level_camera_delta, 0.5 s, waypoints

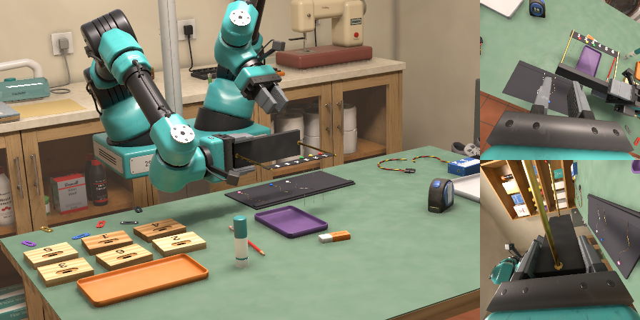R -11 470 1719, 85 1 53, -1 100 0, 60. L 64 390 1844, 51 65 -56, -71 -6 -70, 30. Camera 1401, -1 27 96, 100 5 0

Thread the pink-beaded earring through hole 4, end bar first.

R500499500500500499490 L449579495503502497500
